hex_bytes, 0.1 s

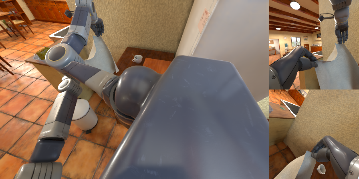R -259 284 739, -2 98 21, -14 -21 97, 0, tips 13 42 124, 17 56 125, 3 53 125, -12 48 122, -27 50 109. L -322 357 504, 4 55 83, 62 64 -45, 0, tips 13 -42 126, 22 -52 126, 9 -53 128, -12 -47 122, -28 -48 110. Camera 620, 0 76 64, 100 0 0

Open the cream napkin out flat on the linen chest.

7FF836893811814797FFF80080080080080080080080080080080080080080080081B7AA7E28317AA88DFFF800800800800800800800800800800800800800800800
